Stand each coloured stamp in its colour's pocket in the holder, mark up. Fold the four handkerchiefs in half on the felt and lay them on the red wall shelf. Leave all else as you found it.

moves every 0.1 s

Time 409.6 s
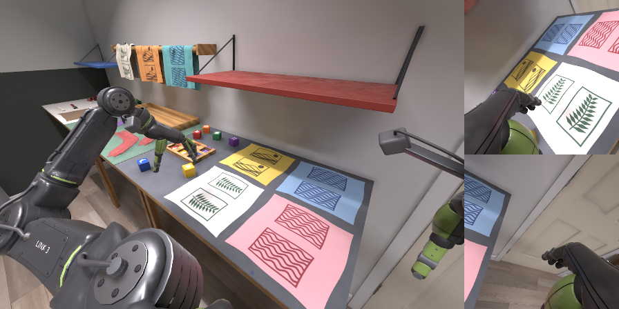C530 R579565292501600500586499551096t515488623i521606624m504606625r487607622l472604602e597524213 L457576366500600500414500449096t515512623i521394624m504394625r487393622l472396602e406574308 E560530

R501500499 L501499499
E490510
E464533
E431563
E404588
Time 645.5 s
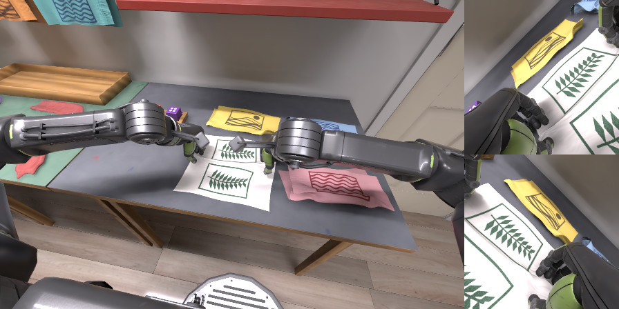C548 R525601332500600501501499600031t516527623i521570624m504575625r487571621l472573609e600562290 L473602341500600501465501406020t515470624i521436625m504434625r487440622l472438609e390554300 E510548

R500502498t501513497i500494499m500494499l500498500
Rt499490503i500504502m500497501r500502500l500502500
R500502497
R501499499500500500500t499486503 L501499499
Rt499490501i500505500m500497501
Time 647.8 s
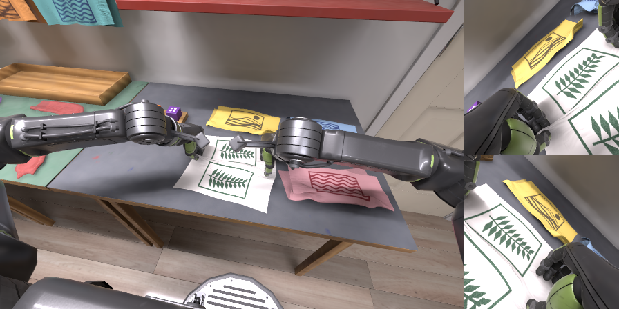C548 R525601332500600501501499600037t515520625i521572626m504572626r487573621l472574609e600561290 L473602341500600501465501406001t516457622i521443624m504440624r487443622l472442609e390554300 E510548

R500501498t500499500 L500501498r500502500l501501500
Li500513495m500505499
Lt503480490i500514494m500504499l500502500
Rt500499500 Lr500501500
Lt502480490i499515495m500504499r500502500l500502500
Rt500499500m500499499 Lt502480490
Rt500500501 Li498515494
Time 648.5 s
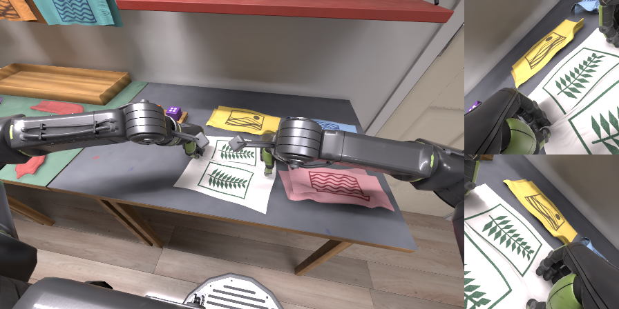C548 R525601332500600501501499600036t515521624i521572626m504571625r487573621l472574609e600561290 L473602341500600501465501406000t516455621i522443625m504446623r487447622l472445609e390554300 E510548

Rt500501500 L501501498t502479490i498516494m500505498r500501500l500501500
Ll500501500
Rt500501500i500499500m500500501r500499500l500499500
R500499499t500502500 L500500499500500500500t503478489m501505498r500501500l500501500
R501496499t500501500i500500499m500501500r501500500l500501500 L501498498501500500500i498517493l500501500
R501493499i500501500l500501500 L501495498
R501491499t500497500i500503500m500503500r500503500l500503500 L500493499502500500500t503478489m500505498r500501500
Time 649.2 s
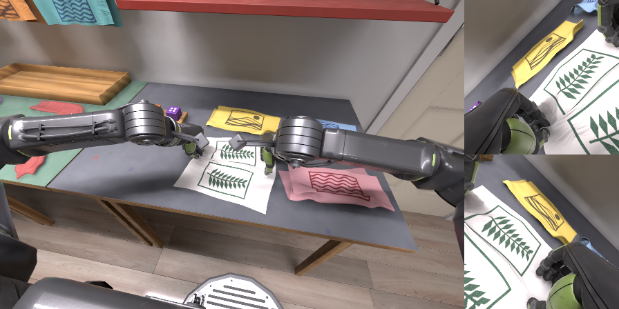C548 R525600331500600501501499600034t515522625i521572625m504572625r488572621l472574609e600561290 L473601340500600501465501406000t515455622i520443625m504447623r487448622l472447609e390554299 E510548

R500492498m500502500 L500493499
R500495498t500496500i500503500m500503500r500503500l500503500 L500494499
R500497498499499500500i500503500m500503500r500503500l500503500 L501496499501500499500i501518493l500501500
Rt500497500m500503500l500503500 L501497499t504477489
R501498499t500497500i500503500m500503500r500503500l500503500 L500497499
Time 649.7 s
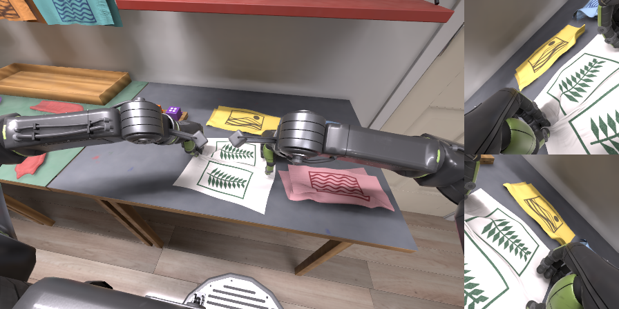C548 R525597331500600500500500600043t515518625i521576625m504576625r488577621l472579609e600559290 L473599340501600504465504406000t516454622i522443626m504446624r487449622l472447609e390553299 E510548

Rt500497500m500503500r500503500l500503500 L500496499i498518492m501506497r500501500
R500498498t500496500i500504500m500504500r500504500l500504500 L501497499501500500500i497519492
L501497499t503478488
Rt501496500i500504500m500503500r500503500l500503500 Lt503478488
L501497499
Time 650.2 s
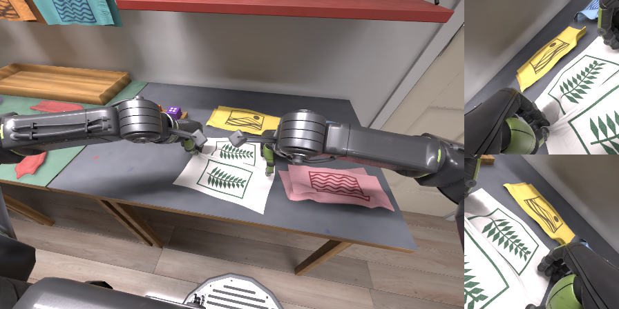C548 R525597331500600500500500600053t515513625i521581625m504581625r488581621l472584609e600559290 L473598341502600504465505406000t515453622i520442626m504446624r487450622l472448609e389553299 E510548

R501499498r500502500 Lm500506498
Rt500499500
hold
hold
R498499499 Ll500501500
R496499499500500501500
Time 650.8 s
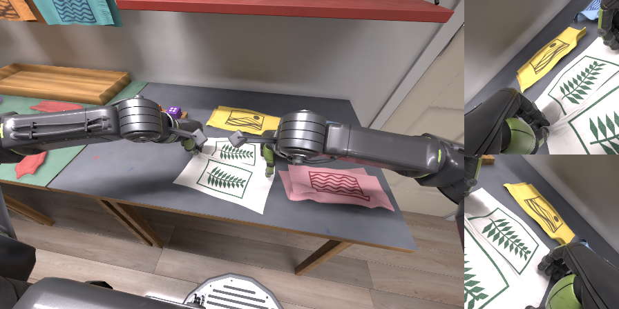C548 R525597331500600500500500600056t515511625i521582625m504582625r487583621l472585609e600559291 L473597341502600504465505406000t515453622i520442626m504446624r487450622l472448609e389553299 E510548

R494500499
R493501499
R495503499501499500500
R499505499
R501505499
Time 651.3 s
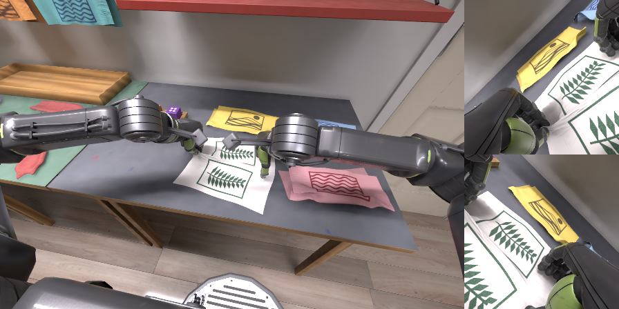C548 R522599331500600501499499600056t515511625i521582625m504582625r487583621l472585609e598560292 L473598341502600504465505406000t515453622i520442626m504446624r487450622l472449609e390553299 E510548

R501504499
hold
L500499499
hold
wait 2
R500500499
